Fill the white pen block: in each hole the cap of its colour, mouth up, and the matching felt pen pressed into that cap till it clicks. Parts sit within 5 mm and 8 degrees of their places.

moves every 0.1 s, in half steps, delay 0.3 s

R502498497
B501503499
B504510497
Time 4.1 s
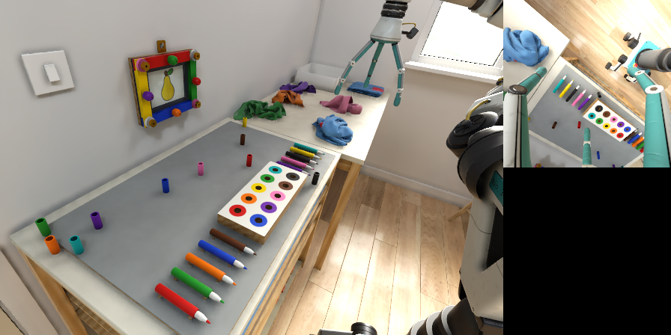C534 R593554448500600500465500406175t500404700i583548700m417548700e679497427

B508521494
R497494491 B511532491
B515542488
B518550485
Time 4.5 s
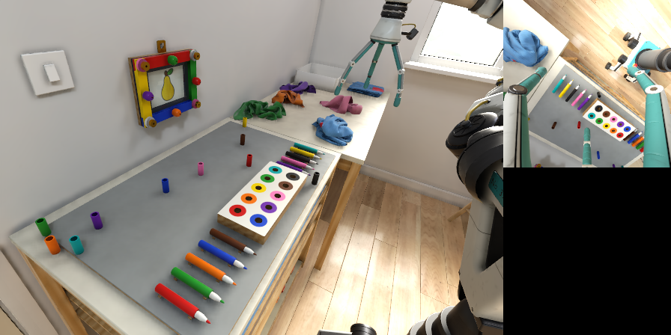C534 R592555447500600499464499407175t500404700i583548700m417548700e677496424

B520556483
B522560482
B524562482
B524563481
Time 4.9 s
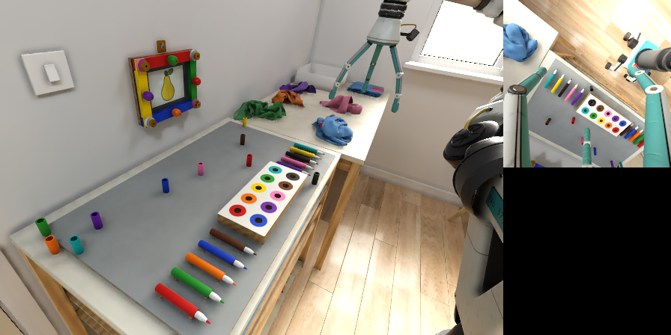C534 R583554431500600500461500408175t500404700i583548700m417548700e668496405

B524563481
B523561482
B521557483
B518551485
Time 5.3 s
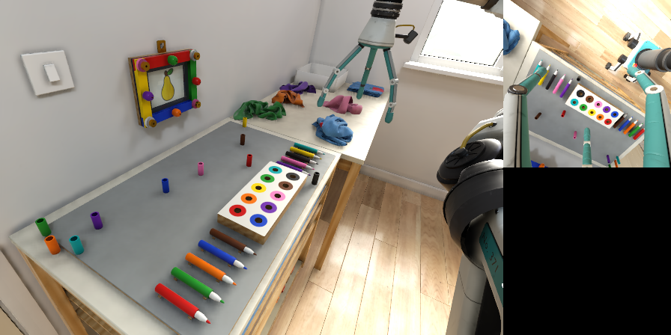C534 R571554411500600500456500410175t500404700i583548700m417548700e654496382

B516544487
B513535490
B509525492
B505514496
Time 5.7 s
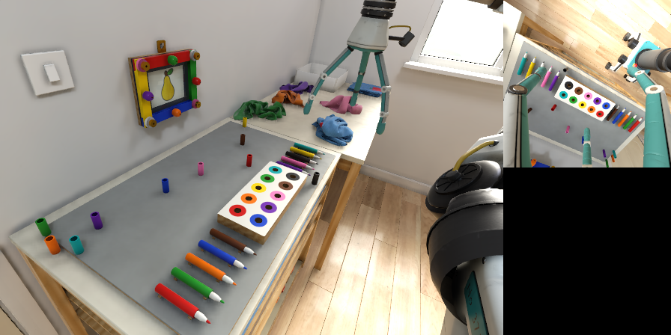C534 R560554396500600500451500413175t500404700i583548700m417548700e642497363

hold
hold
hold
hold
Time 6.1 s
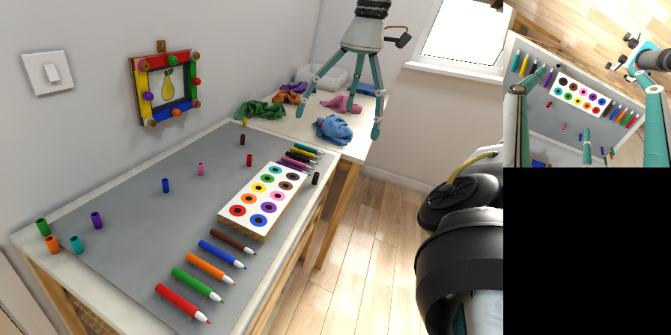C534 R556554391500600500450500413175t500404700i583548700m417548700e638497357

hold
B500500500
R499496494
R499498497
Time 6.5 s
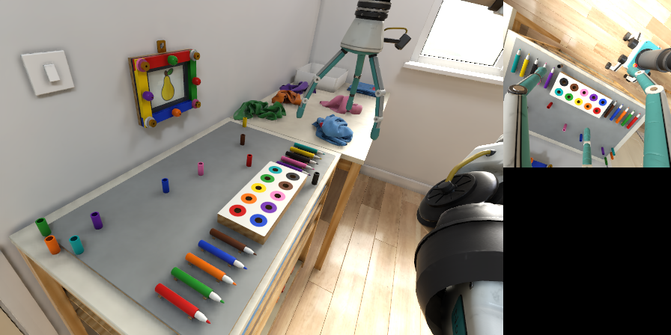C534 R557554393500600499450499413175t500404700i583548700m417548700e638497358

R501500498e503496509
Re505490510
Re506484513
Re507482514
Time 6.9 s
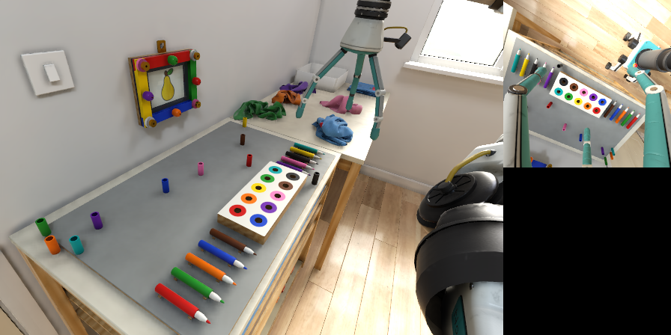C534 R556554392500600500450500413175t500404700i583548700m417548700e638497358

Re506480516
R499500497e508476517
Re508472517
Re510470518
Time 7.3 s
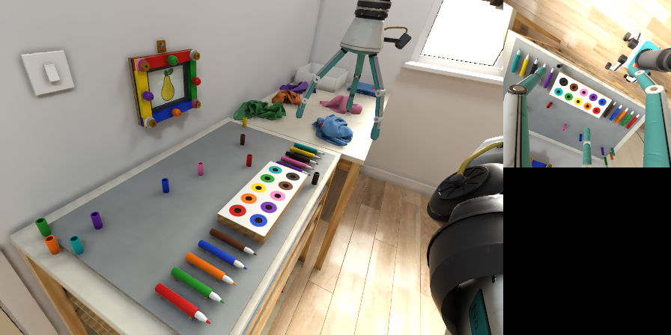C534 R556554392500600500450500413175t500404700i583548700m417548700e639493359

Re509468520
Re509466520
Re509466520
Re507466519
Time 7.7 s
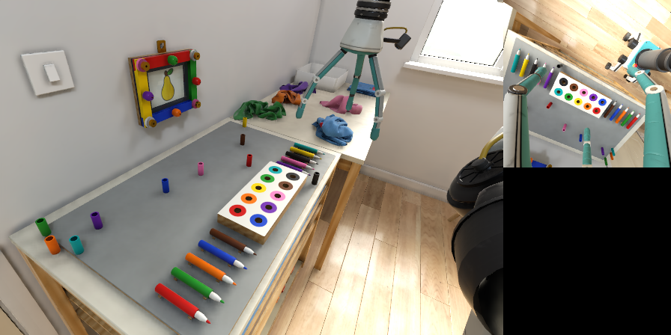C534 R556554392500600500450500413175t500404700i583548700m417548700e640488361

Re507468519
Re507468519
Re507468519
Re507468519
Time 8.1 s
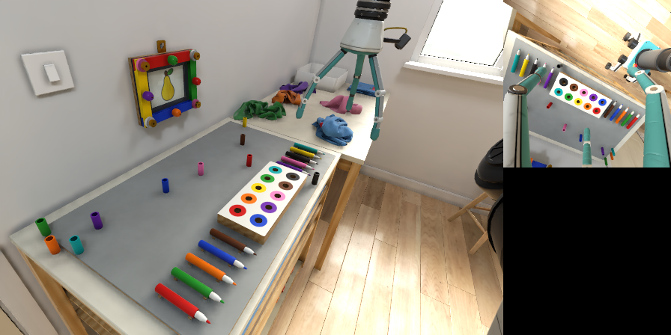C534 R556555392500600499450500413175t500404700i583548700m417548700e641481364

Re505468518
Re505468518
Re504468517
R499496497e503472514
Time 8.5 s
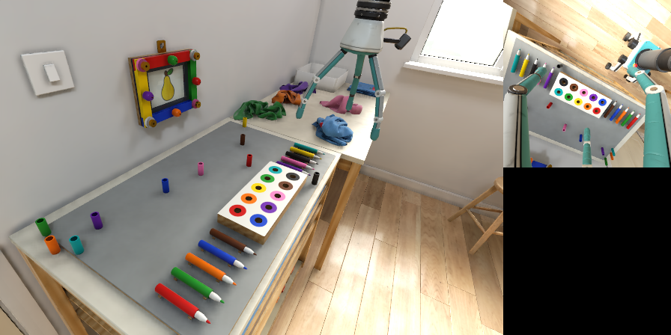C534 R556554392500600499450500413175t500404700i583548700m417548700e642476367

Re503476514
Re502480511
Re503484509
hold
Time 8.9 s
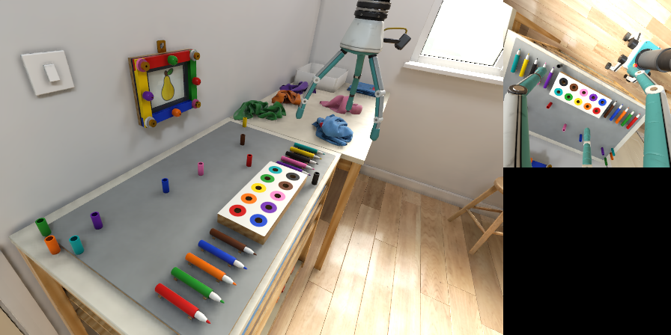C534 R557555392500600499450500413175t500404700i583548700m417548700e642470369

Re502490504
hold
R499494497
hold
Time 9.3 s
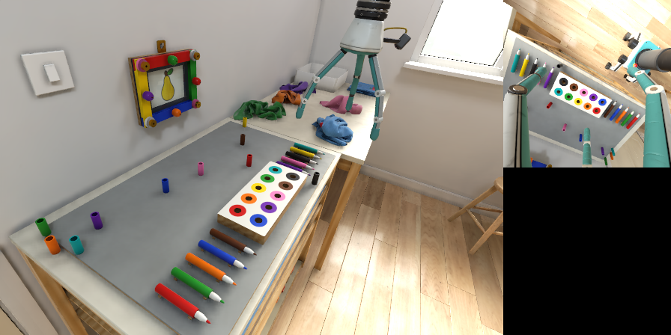C534 R556555392500600499450500413175t500404700i583548700m417548700e642468371

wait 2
R501498498
R499504502499498502500e506516506
R497512505498496503500e508532513
R491522511497494505500e507550522
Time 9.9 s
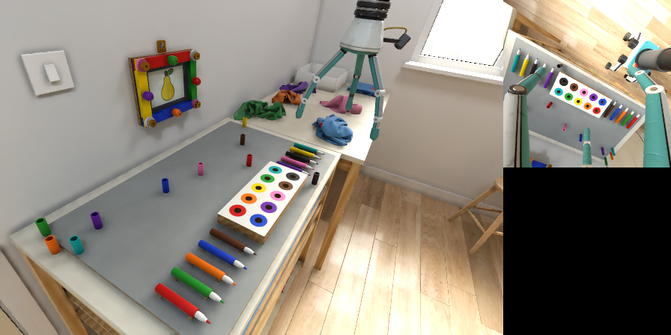C534 R556554392500600500450500413175t500404700i583548700m417548700e642467371

R486532515497492505500e503564528
R477542516496490507500e499582535
R470550516493486507500e490598541
R459558516493482507500e480610546
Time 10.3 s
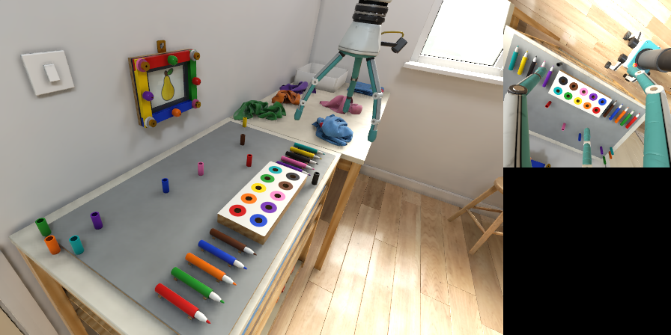C534 R555558394498600498453497412175t500404700i583548700m417548700e642473374

R445566515493478507500e466616549
R431572510494476506500e450618551
R418574502495472504500e434620550
R405572496498468503500e418618549
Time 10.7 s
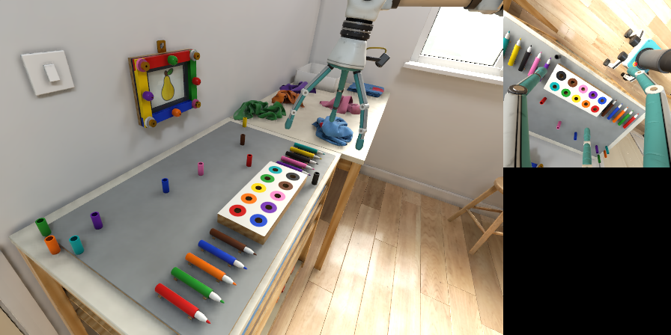C534 R549567397494600493461492408175t500404700i583548700m417548700e640490381

R393568488499464502500e404610545
R383560482502464501500e388598540
R374550473504462500500e377582535
R372540470507460500500e373570527
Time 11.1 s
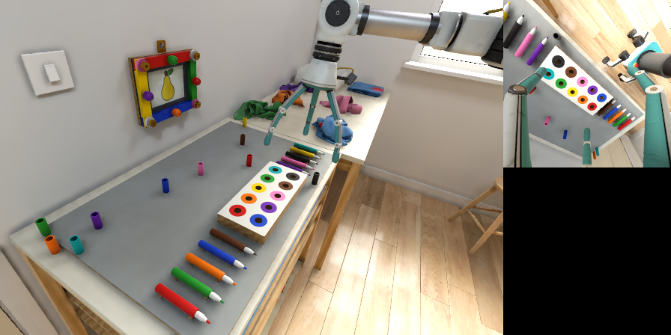C534 R535579397494599489477488403175t500404700i583548700m417548700e627510389

R375530464508460498500e370554521
R381520463511462498500e374540514
R388510463511466498500e380528508
R401502465513470499500e391518503
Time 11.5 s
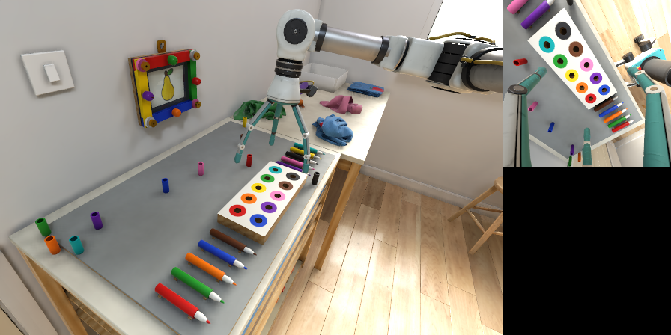C534 R516587393496599490498490401175t500404700i583548700m417548700e607522394

R414498468511474498500e407510500
R432494473511478498500
R448494478510482499500
R465494484507488500500
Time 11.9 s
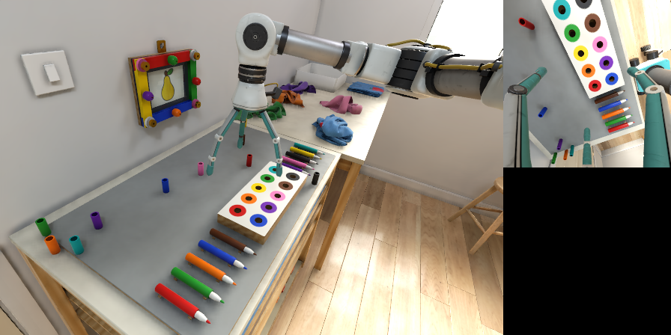C534 R499588388499600496516496401175t500404700i583548700m417548700e588526395

hold
hold
hold
hold
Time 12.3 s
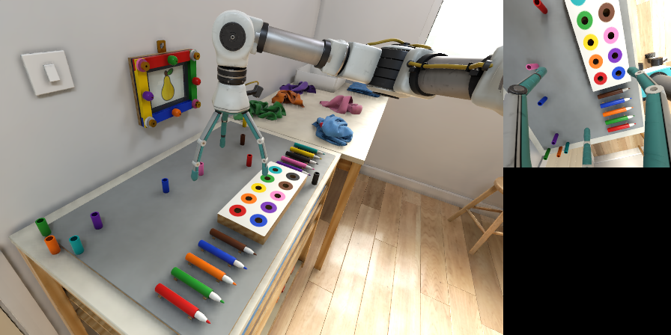C534 R492588386500600500524500403175t500404700i583548700m417548700e580526394

hold
hold
R502494494
hold
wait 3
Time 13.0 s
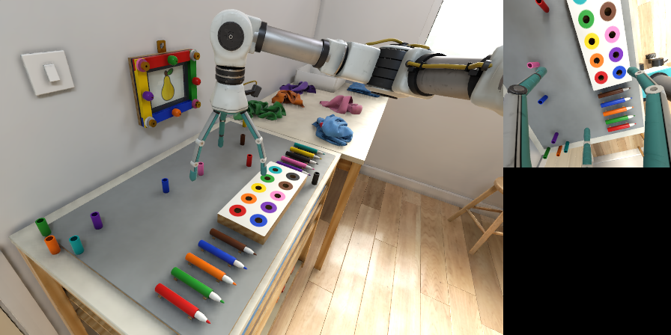C534 R492588386500600500524500403175t500404700i583548700m417548700e580526394

R487498491t500504500i496498500m504498500
R470502483501502503500t500510500i491495500m509495500
R440508471501502506500t500512500i490494500m510494500
R413514461502504508500t500511500i491494500m509494500
R393518452503506509500t500511500i490495500m509495500
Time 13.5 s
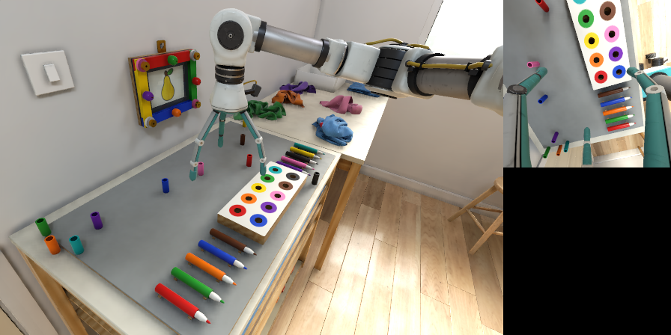C534 R491588385500600500524500403173t500406700i581547700m419547700e579526394

R380520446502506511500t500511500i490495500m510495500
R377520444504506512500t500511500i490495500m510495500
R377522444504506512500t500511500i491494500m509494500
R377522444504508512500t500511500i491494500m509494500
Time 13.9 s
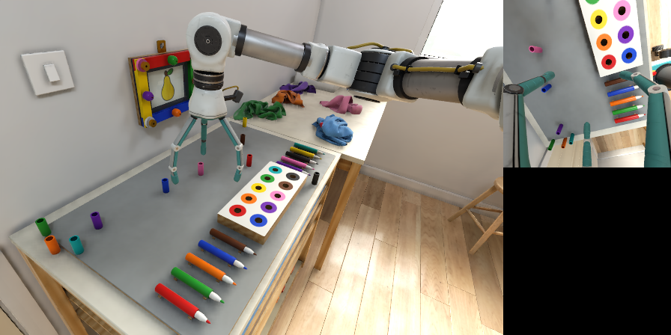C534 R475591379495600501521502402139t500424700i565538700m434538700e565530391

R377524444503508514500t500511500i490494500m510494500
R377526444503508514500t500511500i490494500m510495500
R377528444503506514500t500511500i490494500m510495500
R377528444503506514500t500512500i490494500m510494500
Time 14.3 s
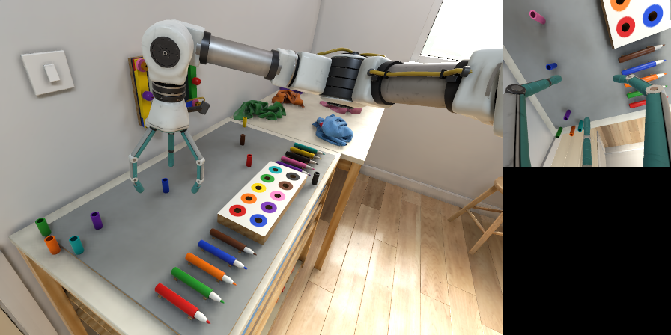C534 R454595370489599503517504402110t500439700i554531700m446531700e549532384

R377530444501508513500t500512500i490494500m510494500
R379530443501508513500t500512500i490494500m510494500
R379534443503508514500t500512500i489494500m510494500
R379536443503508514500t500512500i489494500m511494500
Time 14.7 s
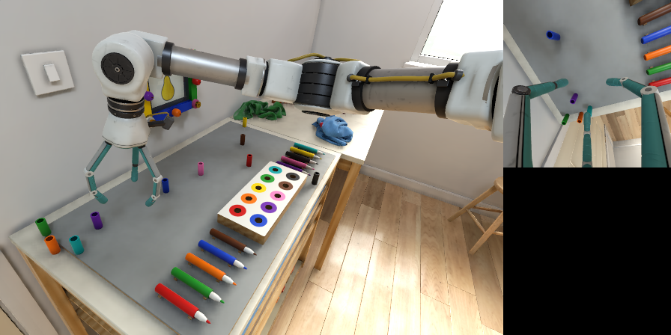C534 R434600362483598504513506401081t500454700i541523700m459524700e534534375

R384540444503508514500t500512500i489494500m511494500
R394544446501508513500t500506500i495497500m505497500
R408546450501508513500t500504500i495497500m505497500
R434540462t500504499i495497499m505497499
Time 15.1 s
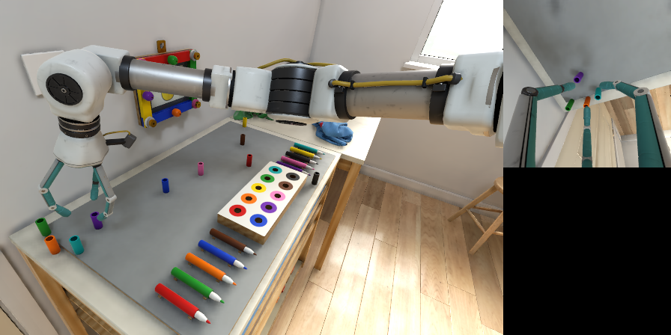C534 R416605354478597505509507401054t500468700i529517700m470517700e523535365

R458532473502504508500t500509498i489494497m511494497
R479522484t500499500i499500500m501499500
R493516493t500497501i503502501m498501501
hold
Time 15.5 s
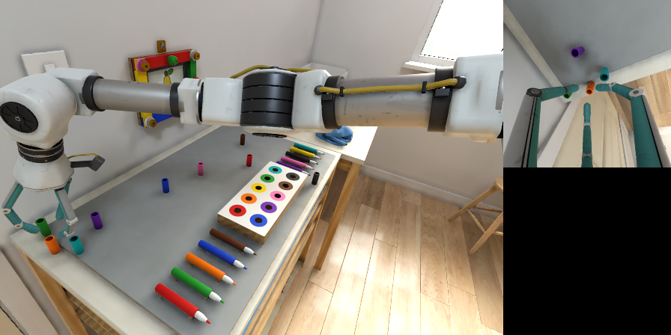C534 R401612347472596506504508400034t500477699i520511699m479512699e511535349

Rt500499500
hold
hold
hold
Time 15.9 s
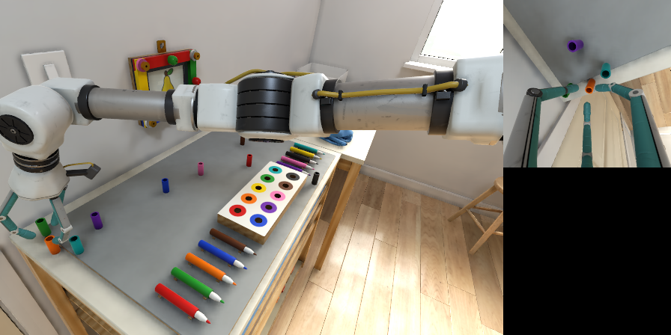C534 R400615346471595507503508400039t500474700i523513700m478513700e510536348

R500516496t500506500i495497500m505497500
R499532494t500511500i490494500m510494500
R499538494t500507500i494496500m506497500
R500530496t500504499i494496498m507496498
R501518498t500502500i498499500m502499500
Rt500503499i496498499m504498499
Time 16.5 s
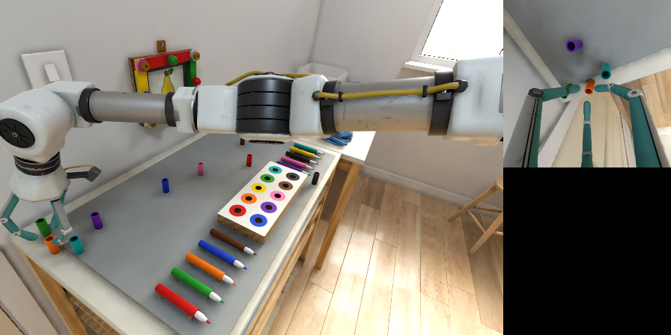C534 R400618346471595507504508400024t500482699i516509700m484509700e510537346

Rt500507498i491495497m509495497
R504494498t500512496i485491494m515491494
R508474503t500512496i485491494m515491494
R518452512
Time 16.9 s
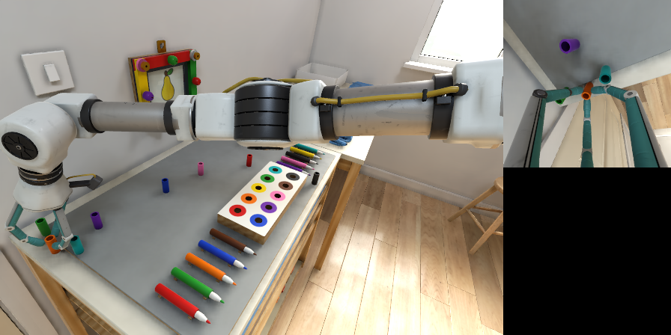C534 R399621346471595507503508400017t500485699i513507699m488507699e509538345

R545432527499500497500
R575426539
R602432549498500496500
R618444553498500496500
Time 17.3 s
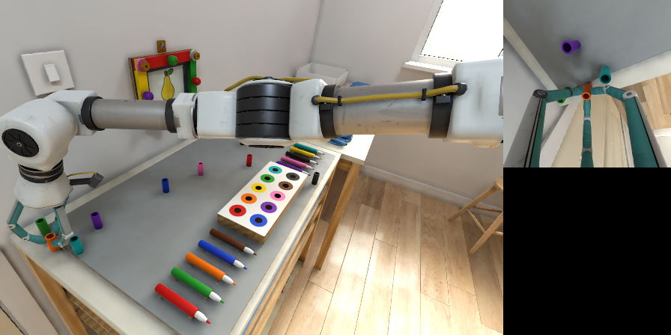C534 R401617347471595507503508400013t500486698i511507698m489506698e512537350

R630456553497500493500
R634466551497500493500
R637474550498500492500
R637480550498498492500
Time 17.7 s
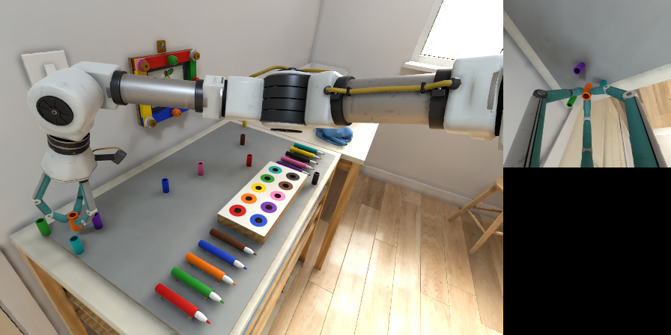C534 R416607355472596506503508400013t500486698i511507698m489506698e527537368

R638484551498498492500
R638490551497500493500
R638492551497500493500
R637494550497500493500
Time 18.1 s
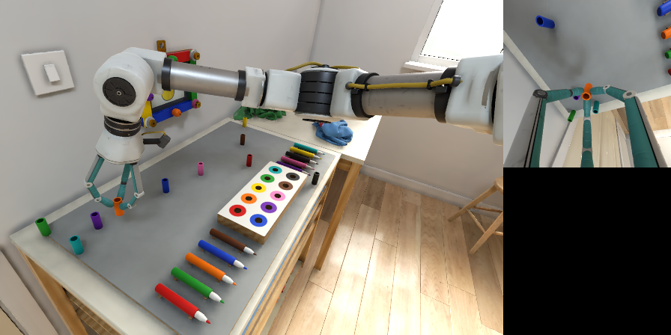C534 R438603364475597506504507400013t500486698i511507698m489506698e545537381

R638496549498500492500
R638498549
R638500549500500493500
R639500550500498493500
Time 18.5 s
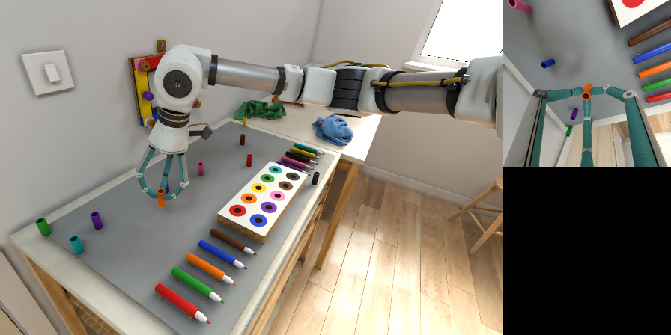C534 R460603372478598504504505400013t500486698i511507698m489506698e565536389

R638502549498498492500
R637504550
R629504548499500494500
R618504543499500494500
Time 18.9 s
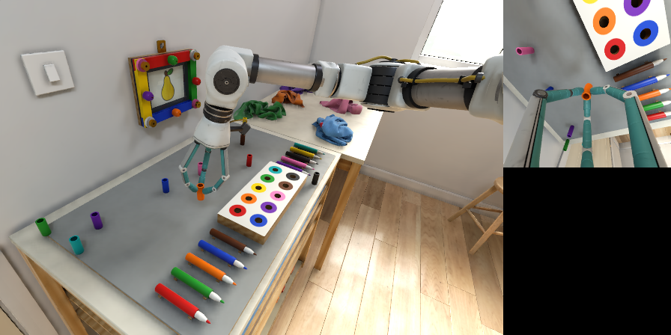C534 R482603381482598504505505400013t500486698i511507698m489506698e586532393

R591504533
R564504522
R536506511499500497500
R518506505
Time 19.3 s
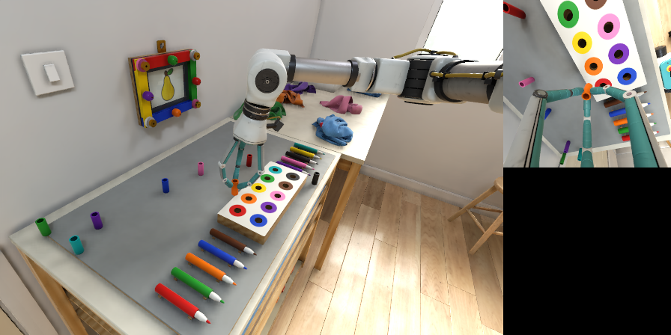C534 R503604389484599503505504400013t500486698i511507698m489506698e604526394

hold
hold
R501500498
hold
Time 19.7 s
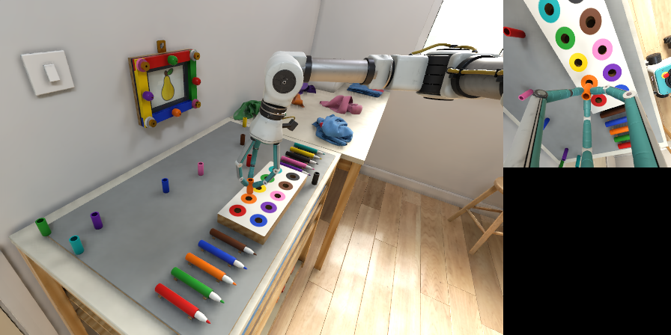C534 R509605391486599503505504400013t500486698i511507698m489506698e608525393

R499498497
hold
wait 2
R499496497
hold
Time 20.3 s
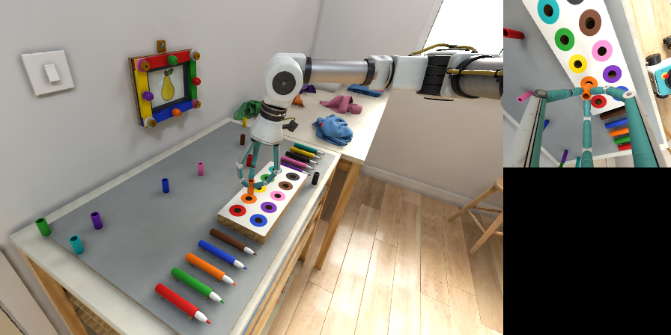C534 R509606391486599503505504400013t500486698i511507698m489506698e608525393

hold
R498510496503500507500
R499522494504500512500
R502530494502500511500
R500532496
R500534496
R499536497
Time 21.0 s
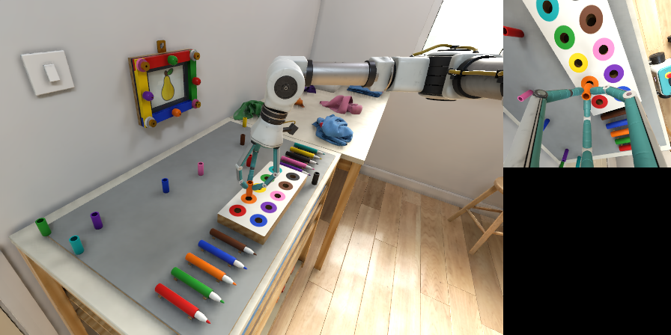C534 R508609391482598504505505400013t500486698i511507698m489506698e610525393

R501530498
R501522498
R499510497
hold
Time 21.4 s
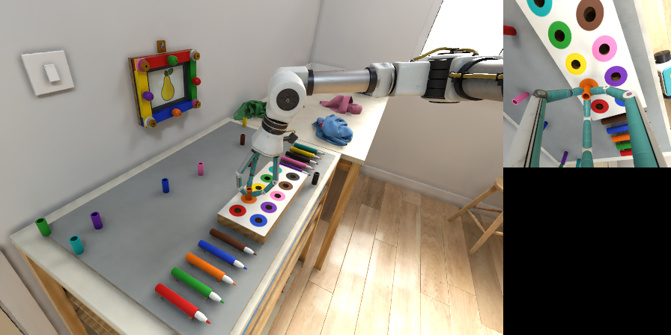C534 R508614391481598504505505400013t500486698i511507698m489506698e610527393

Rt500510497m514490494
hold
hold
Rt500505498i493496497m507495497
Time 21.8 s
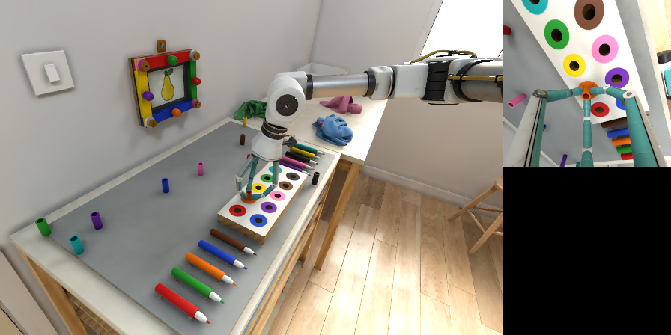C534 R508616391481598504505505400013t500486698i511507698m489506698e609527393

R499494497t500501500i500500501m500501500
Rt500499500i501500500m499501500
R501492498t500498500i501501500m499501500
R502492497t500498500i501501499m498500500
R499490494t500497500i502501500m498501500
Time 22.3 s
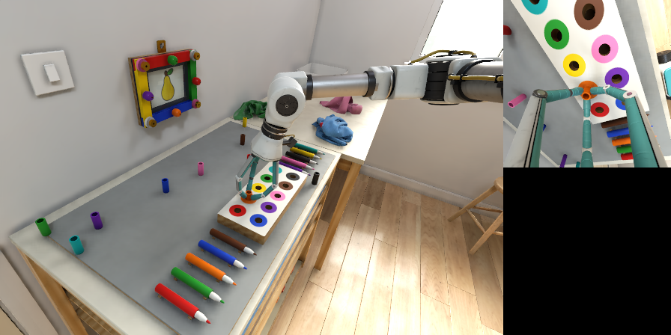C534 R508616391481598504505505400016t500485698i513507699m488507699e609527392

R485482486t500491500i508504500m491505500
R465476473t500492501i508504501
R435472458t500494501i507504501
R406474446501498498500m497502501
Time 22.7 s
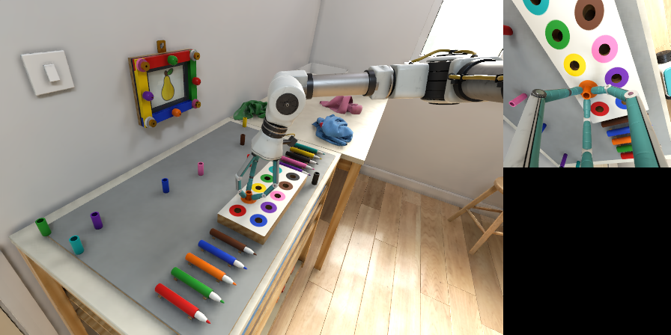C534 R508615391480598504505505400021t500482698i514508699m486508699e609527393

R386480440t500499500e385540502
R375484438
R375488438501500498500
R374490437
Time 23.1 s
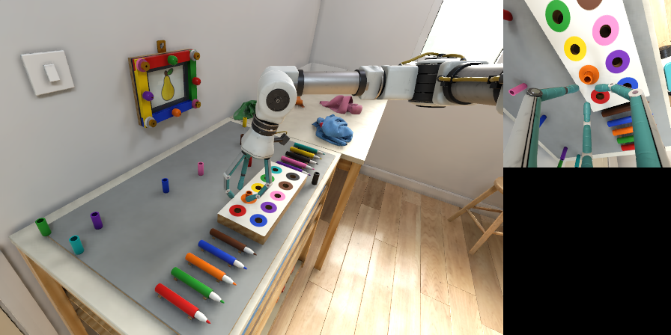C534 R498611385481598504505505400038t500474699i522513700m478513699e597532393

R373492439
R372494441
R373498442501500498500
R372498441
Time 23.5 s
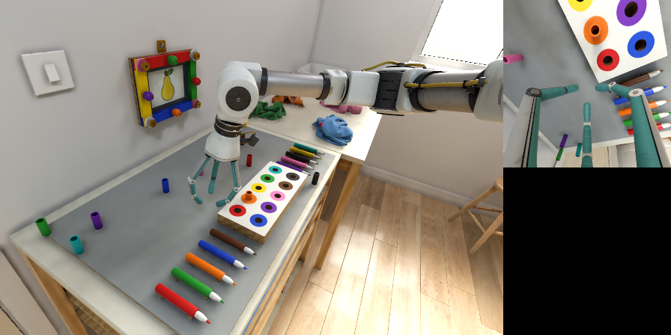C534 R478610375482598504505505400039t500474699i522513700m477513700e575538391

R374500440
R373498439
R374500440502498501500
R373500439
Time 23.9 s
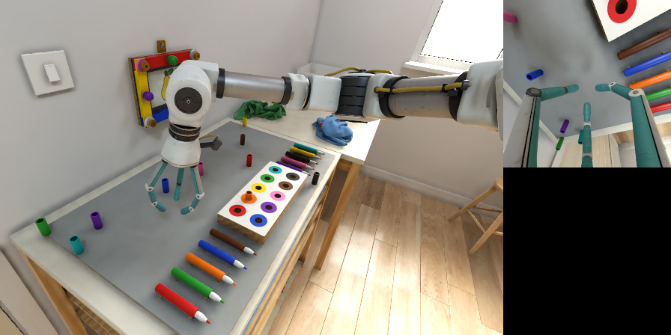C534 R457610366483598504506505400039t500474699i522513700m477513700e553541383

R374502440
R375504438
R386504440502500501500
R400504445
